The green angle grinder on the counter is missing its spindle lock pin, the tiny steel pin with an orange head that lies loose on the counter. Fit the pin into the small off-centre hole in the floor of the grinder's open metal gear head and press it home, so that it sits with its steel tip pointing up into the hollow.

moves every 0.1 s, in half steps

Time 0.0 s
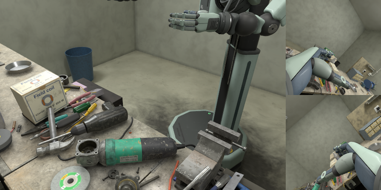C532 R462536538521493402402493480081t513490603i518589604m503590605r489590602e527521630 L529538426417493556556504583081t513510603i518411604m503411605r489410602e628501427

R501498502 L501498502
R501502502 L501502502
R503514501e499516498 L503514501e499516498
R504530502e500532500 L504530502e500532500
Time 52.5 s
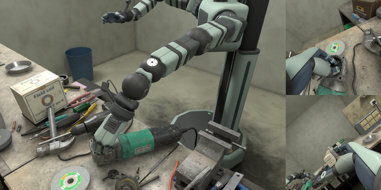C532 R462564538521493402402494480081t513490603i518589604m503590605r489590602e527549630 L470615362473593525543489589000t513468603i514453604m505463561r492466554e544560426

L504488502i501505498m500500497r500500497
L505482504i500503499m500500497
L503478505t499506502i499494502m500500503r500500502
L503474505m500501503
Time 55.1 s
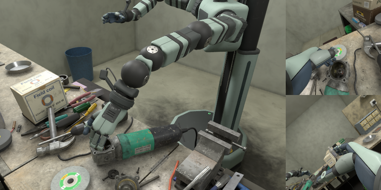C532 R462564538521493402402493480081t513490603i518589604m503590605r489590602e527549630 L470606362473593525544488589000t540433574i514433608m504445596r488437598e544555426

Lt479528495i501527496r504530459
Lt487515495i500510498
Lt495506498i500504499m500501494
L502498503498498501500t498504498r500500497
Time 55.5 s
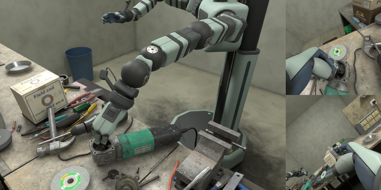C532 R462564538521493402402493480081t513490603i518589604m503590605r489590602e527549630 L470606361473593525543488589000t520460569i514458605m505463564r492467557e544555426

L503498505496494501500t499502498i500501500
L506498505492488498500t499502499i500502499
L508498509486480497500t498501500
L508498512482476498500
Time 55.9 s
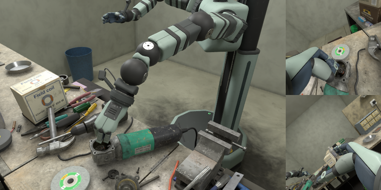C532 R462564538521493402402493480081t513490603i518589604m503590605r489590602e527549630 L471606362472595515533495594000t519463567i515461604m505463563r492467556e545548427

L509498513481474496500
L510502510481472496500
L507502510481474496500
L506502513481474496500i500499501
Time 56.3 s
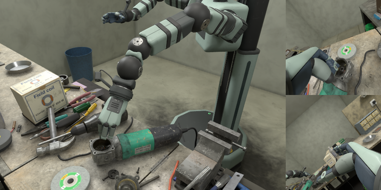C532 R462564538521493402402493480081t513490603i518589604m503590605r489590602e527549630 L472607363473596496514509599000t518463568i515462604m505463563r492467556e543542432

L506502513482474498500
L506502513483474497500
L505504511483472497500i500498501
L505504511483474497500
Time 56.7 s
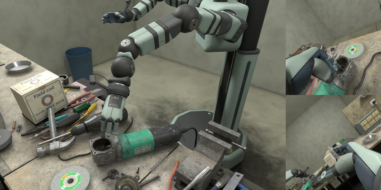C532 R462564538521493402402493480081t513490603i518589604m503590605r489590602e527549630 L473608364478595478494522597000t518463568i515460605m505463563r492467556e536544438

L505504511484478499500
L507502510487482499500
L508502509
L509502506497496499500
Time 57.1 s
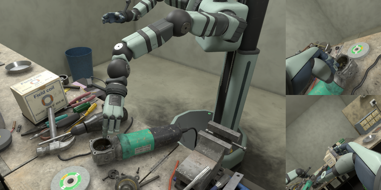C532 R462564538521493402402494480081t513490603i518589604m503590605r489590602e527549630 L474609365482593469485529595000t518463568i515459605m505463563r492467556e531549443

hold
hold
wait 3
L503498501
hold
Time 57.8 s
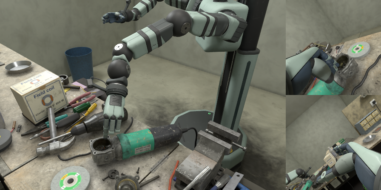C532 R462564538521493402402493480081t513490603i518589604m503590605r489590602e527549630 L474609365482593468484529594000t518463568i515459605m505463563r492467556e531549443

hold
hold
L503506501
L503514501
L503518501
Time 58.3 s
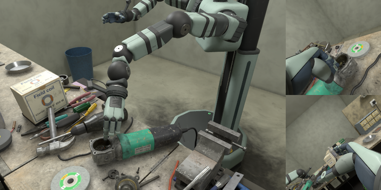C532 R462564538521493402402493480081t513490603i518589604m503590605r489590602e527549630 L474611365482593468484529594000t518463568i515459605m505463563r492467556e531551443

L503518501
L503518501
L503514501
L504508502
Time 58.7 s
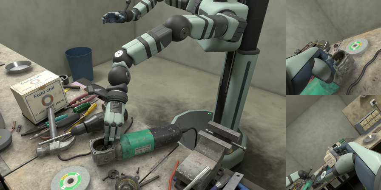C532 R462564538521493402402493480081t513490603i518589604m503590605r489590602e527549630 L474615365482593468484529594000t518463568i515459605m505463563r492467556e530554443

L504504502
hold
hold
L503496501
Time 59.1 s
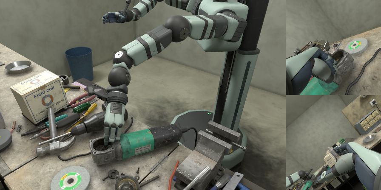C532 R462564538521493402402493480081t513490603i518589604m503590605r489590602e527549630 L474615365482593468484529594000t518463567i515459605m505463563r492467556e530554443

L503492501
L504488502
L504488502
hold
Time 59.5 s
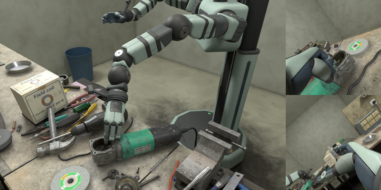C532 R462564538521493402402493480081t513490603i518589604m503590605r489590602e527549630 L474614365482593468484529594000t518463568i515459605m505463563r492467556e530553443

hold
hold
Lt502500500
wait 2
Lt502500500
hold
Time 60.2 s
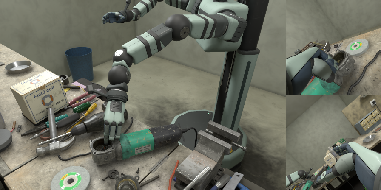C532 R462564538521493402402493480081t513490603i518589604m503590605r489590602e527549630 L474614365482593468484529594000t520463568i515459605m505463563r492467556e530553443

hold
Lt502500500
hold
hold
Lt502500500i500498501
hold
hold
Lt502500500
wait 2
Lt502500500
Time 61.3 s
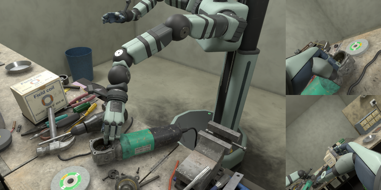C532 R462564538521493402402493480081t513490603i518589604m503590605r489590602e527549630 L474614365482593468484529594000t526464568i515459605m505463563r492467556e530553443

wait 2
L504496502t506500498i502493502
hold
L503494501t506500498
L503494501t506499498i501493501
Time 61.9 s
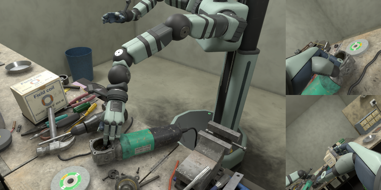C532 R462564538521493402402493480081t513490603i518589604m503590605r489590602e527549630 L474613365482593468484529594000t532464566i517454607m505463563r492467556e530552443

Lt505499498i500493501
Lt505499497i500493501
Lt505499497i500493501
Lt505499497i500493501
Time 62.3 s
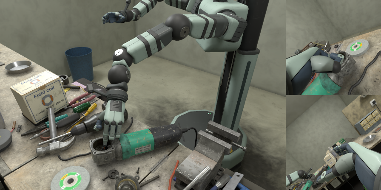C532 R462564538521493402402493480081t513490603i518589604m503590605r489590602e527549630 L474613365482593468484529594000t538463563i517451607m505463563r492467556e530552443

Lt505499497i500493501
Lt504499496i500493501
Li500493501
Li500493501
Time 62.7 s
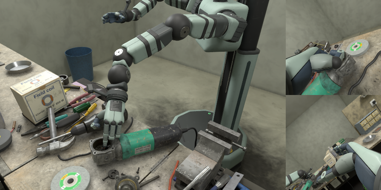C532 R462564538521493402402493480081t513490603i518589604m503590605r489590602e527549630 L474613365482593468484529594000t544461559i517444608m505463563r492467556e530552443

Lt497501503i501493500
Lt495501504i501493500
Lt495501504i501493500
Lt495501503i500493500
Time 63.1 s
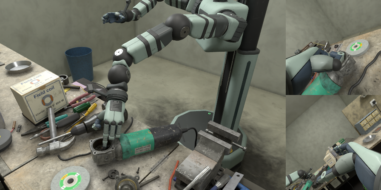C532 R462564538521493402402493480081t513490603i518589604m503590605r489590602e527549630 L474613365482593468484529594000t541462561i517440609m505463563r492467556e530552443

Lt495501503i500493500
Lt495501503i500493500
Lt494501502i500493500
Lt494501502i500493499
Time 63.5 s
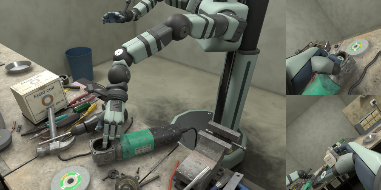C532 R462564538521493402402493480081t513490603i518589604m503590605r489590602e527549630 L474613365482593468484529594003t534463565i517432609m505463563r492467556e530552443

Lt494500502i500493499
Lt494500502i500493499
Lt494500501
Lt494500501i501493499
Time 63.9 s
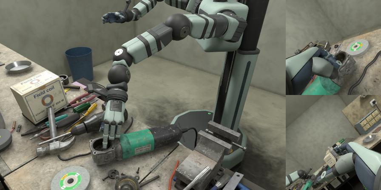C532 R462564538521493402402493480081t513490603i518589604m503590605r489590602e527549630 L474613365482593468484529594005t526464567i517428608m505463563r492467556e530552443

Lt494500500i501493499
L504496502500502500500t494499500
L505490504504506499500i501493499
L507482503509510499500i500493499
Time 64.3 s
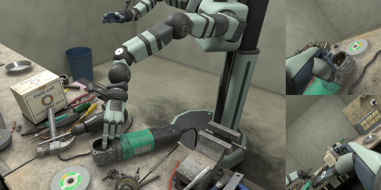C532 R462564538521493402402494480081t513490603i518589604m503590605r489590602e527549630 L474613365482594470486528595008t519463568i518422607m505463563r492467556e531550442

L507478507515518497500i500493498
L507478510519526496500
L508480512522530497500i500496499
L508482512522530497500i500496499
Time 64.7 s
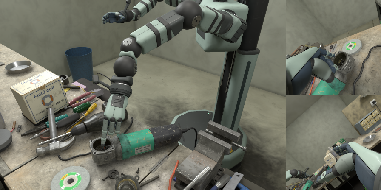C532 R462564538521493402402493480081t513490603i518589604m503590605r489590602e527549630 L475609368480597486504515599009t519463568i518419607m505463563r492467556e539540437

L507486510522530497500i500497499
L505490507521528495500i500499500
L505494504513518498500i500502500
Li500504501
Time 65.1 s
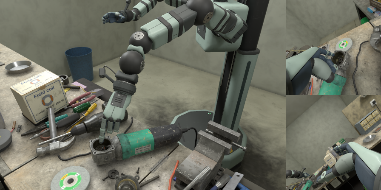C532 R462564538521493402402493480081t513490603i518589604m503590605r489590602e527549630 L476607370481598504523500597010t519463568i518416606m505463563r492467556e545537432

hold
L501498502500500500500i500504500
Li500502500
Li500502500
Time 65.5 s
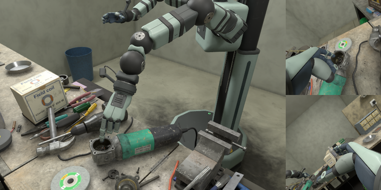C532 R462564538521493402402493480081t513490603i518589604m503590605r489590602e527549630 L476607370481598504523500597008t519463568i518421607m505463563r492467556e545537432

Li500503500
Lt500500506i499501500
Lt499508524i498496499
Lt496528536i496490498
Lt495543530i496489497
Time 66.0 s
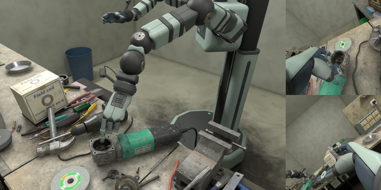C532 R462564538521493402402493480081t513490603i518589604m503590605r489590602e527549630 L476607370481598504523500597014t518468589i516419606m505463563r492467556e545537432

Lt495539515
Lt497526502i498496499
Lt498512498i499499500
Li499499500
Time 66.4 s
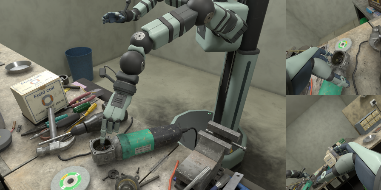C532 R462564538521493402402493480081t513490603i518589604m503590605r489590602e527549630 L476607370481598504523500597059t513509604i513411604m505463563r492467556e545537432

hold
Lt500494501i500502501
L502500503t500490501i500506501
L502502503t500488501i500509502
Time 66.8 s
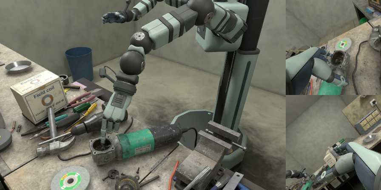C532 R462564538521493402402493480081t513490603i518589604m503590605r489590602e527549630 L476608370481598504523500597051t512503604i513415605m505463563r492467556e545537432

L501504502t500488500i500510501
L501506502t500489500i500510500
L501506502t500488500i500511500
L501504502500500500500t500493500i500510500
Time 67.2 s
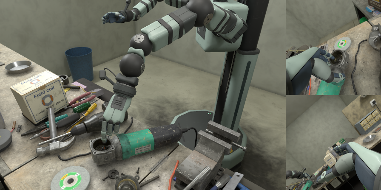C532 R462564538521493402402493480081t513490603i518589604m503590605r489590602e527549630 L476609370481598504523500597031t512489605i513428605m505463563r492467556e545538432

L501502502t500494500i500511500
L501504502i500505500
L501504502i500505500
L501504502t500497500i500503500
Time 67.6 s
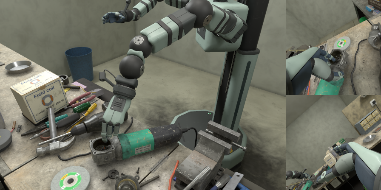C532 R462564538521493402402493480081t513490603i518589604m503590605r489590602e527549630 L475611370481598504523500597023t512486605i513436606m505463563r492467556e544539432

L501504502t500499500i500504500
L501504502t501489498i501512498m500500498r500500498
L502504503t500499500i500501500m501500500r500500499
L502502503m500500501
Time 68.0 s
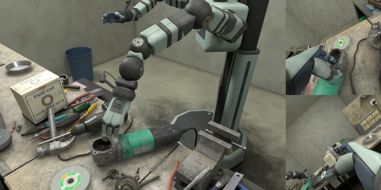C532 R462564538521493402402493480081t513490603i518589604m503590605r489590602e527549630 L475612370481598504523500597015t513480604i513442605m506463562r492467555e544539432

L503502501m500500501r500500501
L503500501t500502500
hold
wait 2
L503498505t500502500i500497500
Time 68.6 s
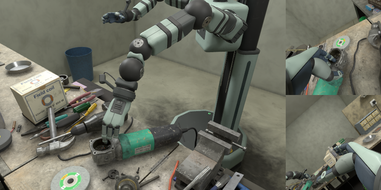C532 R462564538521493402402493480081t513490603i518589604m503590605r489590602e527549630 L475612370481598504523500597020t512483604i513439606m505463563r492466556e544540431

L503498508t500506500i500494500
L503496508t500507500i500493500
L501496509
L502500510
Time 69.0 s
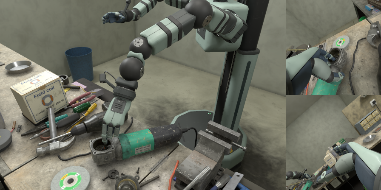C532 R462564538521493402402493480081t513490603i518589604m503590605r489590602e527549630 L475612371481598504523500597029t512489604i513432606m505463563r492466556e544539432

L504500509
L503500508
L503502508
hold
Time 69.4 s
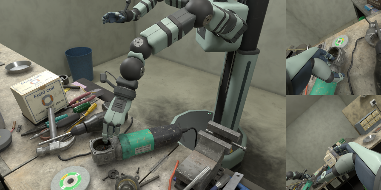C532 R462564538521493402402493480081t513490603i518589604m503590605r489590602e527549630 L475613372481598504523500597030t512490604i513431606m505463563r492466556e544538432

L502500503
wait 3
L503500501
L503502501
L503506501
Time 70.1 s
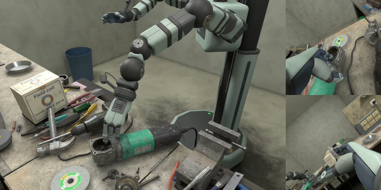C532 R462564538521493402402493480081t513490603i518589604m503590605r489590602e527549630 L476614372481598504523500597030t512490604i513431606m505463563r492466556e544539432

L502506499
L502506499
L501506502
L502504503
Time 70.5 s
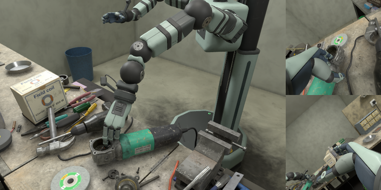C532 R462564538521493402402493480081t513490603i518589604m503590605r489590602e527549630 L475616372481598505523500597030t512490604i513431606m505463563r492466556e544540431

L504502502
hold
L503500501
hold
L501498502
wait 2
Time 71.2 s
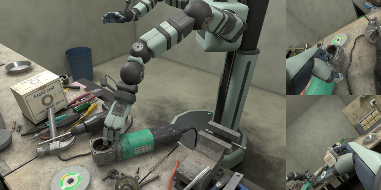C532 R462564538521493402402493480081t513490603i518589604m503590605r489590602e527549630 L475616372482598504523500597030t512490604i513431606m505463563r492466555e544540431

Lr500499500
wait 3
L502498503498502494500
L501498504497504485500
L499496503496506481500r499500500
